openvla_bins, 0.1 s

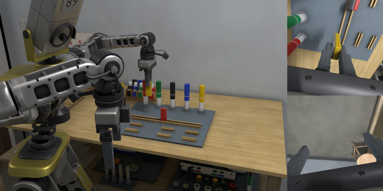R -72 127 734, 4 92 38, 6 -39 92, 110. L 24 -62 1476, 4 92 38, -35 37 -86, 15. Base. Camera 1524, -4 -92 -38

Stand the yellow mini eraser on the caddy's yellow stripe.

128 128 128 128 128 128 255 128 113 139 128 129 128 21 128 128 128
